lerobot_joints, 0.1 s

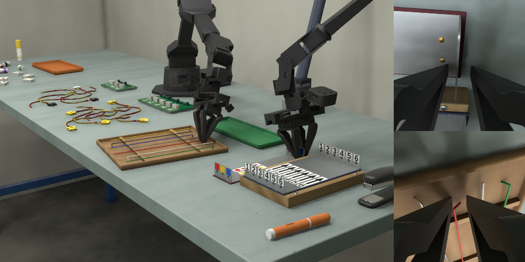R joints 62 45 63 -23 54 93, 397 36 21, 43 14 -89, 28 92 28, 13. L joints 46 13 118 -13 61 139, 309 269 17, 3 27 -96, -100 8 0, 20. Camera 1218 1020 427, -60 -74 -29, -77 64 -2
{"right_j1.pos": 62.4, "right_j2.pos": 45.2, "right_j3.pos": 63.1, "right_j4.pos": -22.8, "right_j5.pos": 54.3, "right_j6.pos": 93.1, "right_grip.pos": 19, "left_j1.pos": 46.4, "left_j2.pos": 12.8, "left_j3.pos": 117.5, "left_j4.pos": -13.5, "left_j5.pos": 60.7, "left_j6.pos": 139.4, "left_grip.pos": 30}

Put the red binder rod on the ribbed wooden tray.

{"right_j1.pos": 62.4, "right_j2.pos": 45.2, "right_j3.pos": 63.1, "right_j4.pos": -22.7, "right_j5.pos": 54.4, "right_j6.pos": 93.1, "right_grip.pos": 19, "left_j1.pos": 46.4, "left_j2.pos": 12.8, "left_j3.pos": 117.5, "left_j4.pos": -13.4, "left_j5.pos": 60.9, "left_j6.pos": 139.4, "left_grip.pos": 30}
